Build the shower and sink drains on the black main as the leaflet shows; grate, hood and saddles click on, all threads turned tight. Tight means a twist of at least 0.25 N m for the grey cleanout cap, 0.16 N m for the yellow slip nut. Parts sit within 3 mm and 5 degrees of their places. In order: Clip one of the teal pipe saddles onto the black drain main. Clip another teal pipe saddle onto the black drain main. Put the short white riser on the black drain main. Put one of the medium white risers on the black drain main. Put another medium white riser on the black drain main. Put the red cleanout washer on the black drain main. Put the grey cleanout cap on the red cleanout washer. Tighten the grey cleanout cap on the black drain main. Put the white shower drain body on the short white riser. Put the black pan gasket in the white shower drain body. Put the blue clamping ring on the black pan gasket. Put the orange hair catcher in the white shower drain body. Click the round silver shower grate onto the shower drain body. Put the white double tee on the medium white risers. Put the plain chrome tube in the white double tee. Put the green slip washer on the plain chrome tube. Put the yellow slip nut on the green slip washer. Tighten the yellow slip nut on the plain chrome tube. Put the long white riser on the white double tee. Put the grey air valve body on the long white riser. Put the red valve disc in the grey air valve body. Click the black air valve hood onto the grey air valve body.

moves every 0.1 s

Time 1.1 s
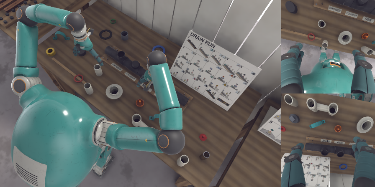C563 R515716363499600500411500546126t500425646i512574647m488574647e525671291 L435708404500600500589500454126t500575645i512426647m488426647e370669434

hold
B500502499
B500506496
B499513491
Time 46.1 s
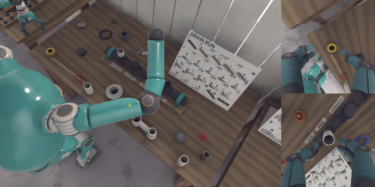C563 R516730408500600503487497599050t500466645i512533646m488533647e507688333 L338737475500600500593500537071t500545645i512456646m488456647e274669437

hold
hold
hold
R490503498t500496500i500504500m500504500
R477505496
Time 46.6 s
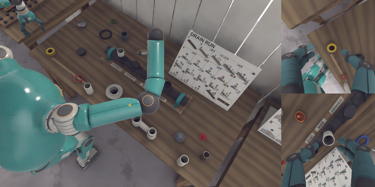C563 R514730408500600503487497599051t500465645i512534646m488534647e507688333 L338737475500600500593500537071t500545645i512456646m488456647e274668437

R464507493
R453509491499500500500
R447512490t500499500
R446512491499500500500
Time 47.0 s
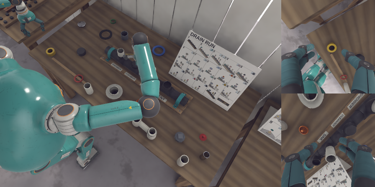C563 R495734404500600503487498599057t500462645i512537646m488537647e508690330 L338737475500600500593500537071t500545645i512456646m488456647e274668437

R445512491
R445511491
R445511490
R445511490499500501500e496504519
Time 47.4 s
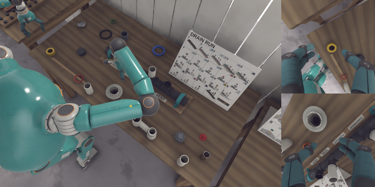C563 R471739400501600502487498599058t500462645i512537646m488537647e507692334 L338737475500600500593500537071t500545645i512456646m488456647e274668437

R446512490
R445512490
R445512491
R446511491499500500500
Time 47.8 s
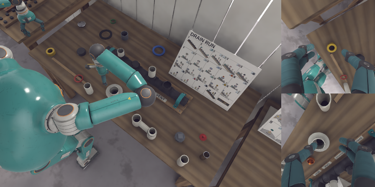C563 R447744396501600502487498599058t500462645i512537646m488537647e504696347 L338737475500600500593500537071t500545645i512456646m488456647e274668437

R447511491
R449511491499501501500
R459508493
R471506494
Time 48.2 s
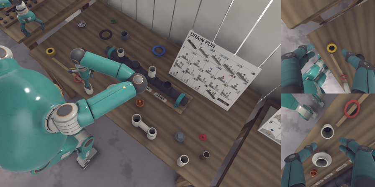C563 R426748392501600500488500599058t500462645i512537646m488537647e495700364 L338737475500600500593500537071t500545645i512456646m488456647e274668437

R486503497
hold
R500500500
hold
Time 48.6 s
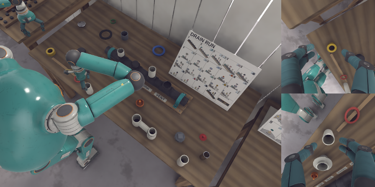C563 R422749391500600500488500599058t500462645i512537646m488537647e493700367 L338737475500600500593500537071t500545645i512456646m488456647e274668437

R500502500t500501500i500499500m500499500
R499511500t500508499i500494499m500494499
R498521499t500501500i500499500m500499500
R499525499m500499500
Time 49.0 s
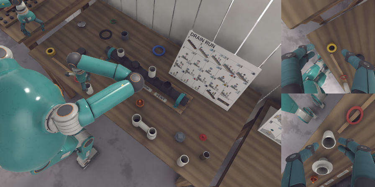C563 R422755391500600500488500599052t500466645i512534646m488534646e493704366 L338737475500600500593500537071t500545645i512456646m488456647e274668437

R500523500
R500515500t500499500m500501500
hold
hold
hold
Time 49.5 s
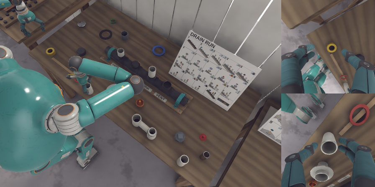C563 R422760391500600500488500599054t500464645i512535646m488535646e492708365 L338737475500600500593500537071t500545645i512456646m488456647e274668437

Rt500508500i500492500m500492500
Rt500512500i500488500m500488500
Rt500512500i500488500m500488500
Rt500502500i500499500m500499500
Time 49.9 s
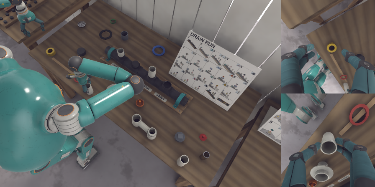C563 R422760391500600500488500599036t500473646i512526647m488526647e492708365 L338737475500600500593500537071t500545645i512456646m488456647e274668437

Rt500512496i500492497m500492497
Rt500528487i500479492m500479492
Rt500540477i500468486m500467486
Ri500468486
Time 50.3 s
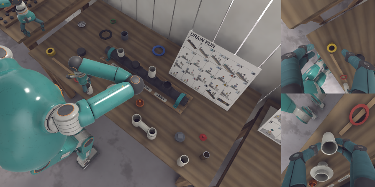C563 R422760391500600500488500599032t500477644i512525646m488525646e492708365 L338737475500600500593500537071t500545645i512456646m488456647e274668437

Rt500539478i500467486m500466486
Rt500538479
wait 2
R500488500
R500473500
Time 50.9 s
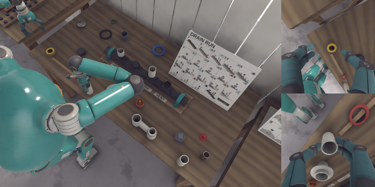C563 R422758391500600500488500599031t500477644i512525646m488525646e493707366 L338737475500600500593500537071t500545645i512456646m488456647e274668437

R503458500
R508449500
R523451500
R539462500e522465464
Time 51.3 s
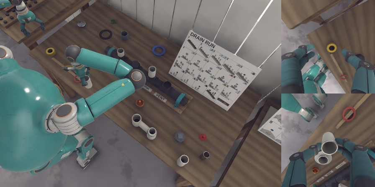C563 R426739391500600501488499599031t500477644i512525646m488525646e495694363 L338737475500600500593500537071t500545645i512456646m488456647e274668437

R552476500e526470450
R558490501e522486448
R561498501e519499448
R561499501e514500452
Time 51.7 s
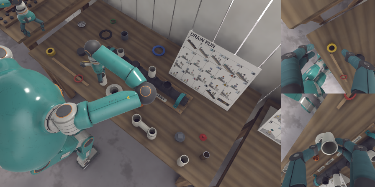C563 R451732391500600500488500599031t500477644i512525646m488525646e505687341 L338737475500600500593500537071t500545645i512456646m488456647e274668437

R561500500500499499500e509500458
R560499500e506499463
R561499501e503496469
R562500501
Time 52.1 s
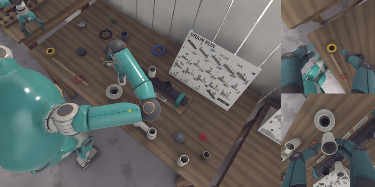C563 R474732391500600500487500599031t500477644i512525646m488525646e508686324 L338737475500600500593500537071t500545645i512456646m488456647e274668437

R561499501
R561499501
R560499501
R560499501
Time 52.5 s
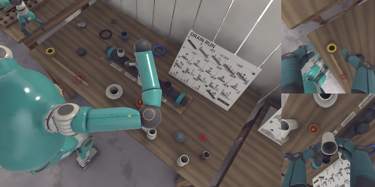C563 R504732392499600500487500599031t500477644i512525646m488525646e509686318 L338737475500600500593500537071t500545645i512456646m488456647e274668437

R560499501m500465485
R560500501
R559500501
R556499502
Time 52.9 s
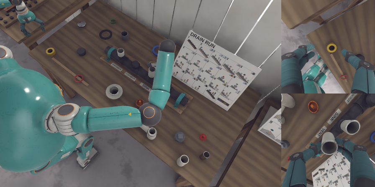C563 R530732392499600500487500599031t500477644i512525646m488525646e509687322 L338737475500600500593500537071t500545645i512456646m488456647e274668437

R546499502
R532500502
R516500501
hold
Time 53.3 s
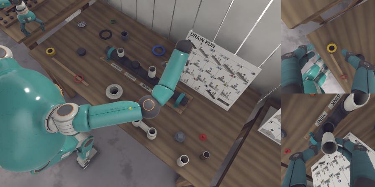C563 R545731392500600500487500599031t500477644i512525646m488525646e508688329 L338737475500600500593500537071t500545645i512456646m488456647e274668437

R500499501
hold
hold
R490503499502500500500e502497489
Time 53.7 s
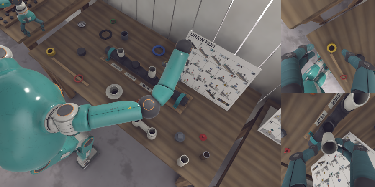C563 R545731393500600500487500599031t500477644i512525646m488525646e508688329 L338737475500600500593500537071t500545645i512456646m488456647e274668437

R481505498503500500500
R482507497
R488508498501500500500
R494509499t500537480m500465484
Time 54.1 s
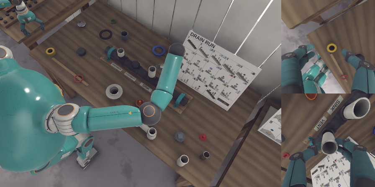C563 R538734392501600503487497599031t500477644i512525646m488525646e509688322 L338737475500600500593500537071t500545645i512456646m488456647e274668437

R498510500
R500511500
R500511500
R500512500
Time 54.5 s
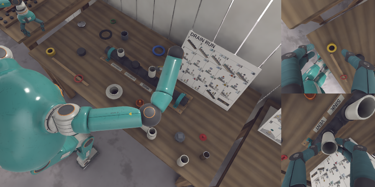C563 R538739392500600503487497599031t500477644i512525645m488525646e509689321 L338737475500600500593500537071t500545645i512456646m488456647e274668437

R501515500
R501519500
R502521500
R502518500
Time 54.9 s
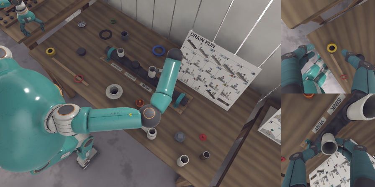C563 R538743392500600504487496599031t500477644i512525645m488525645e509691320 L337737475500600500593500537071t500545645i512456646m488456647e274668437

R502512500t500539478m500467486
R502506500
R502501500
R502500500
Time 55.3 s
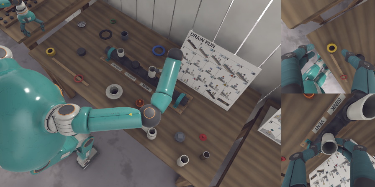C563 R538742392500600503487497599031t500477644i512525645m488525646e509691321 L338737475500600500593500537071t500545645i512456646m488456647e274668437

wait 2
Rt500521492i500483495m500482495
R501500500t500499500i500499500m500499500
Rt500499500i500501500m500501500
R501497500t500498500i500502500m500502500
R500487499t500498500i500503500m500503500
